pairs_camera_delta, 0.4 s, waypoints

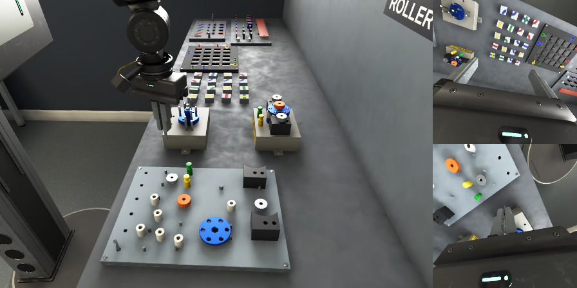R -117 -44 621, 1 79 61, -92 -24 32, 4. L -11 -447 761, 2 79 62, -3 -62 79, 110. Base. Camera 449, -2 -79 -62

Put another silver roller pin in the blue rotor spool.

R: position x=+25 y=-53 z=+75 rotation rx=+0.5 ry=+6.1 rz=+4.6 grip=-4 | L: position x=+0 y=+0 z=+0 | base forward=+0 left=+0 turn_left=+0.0
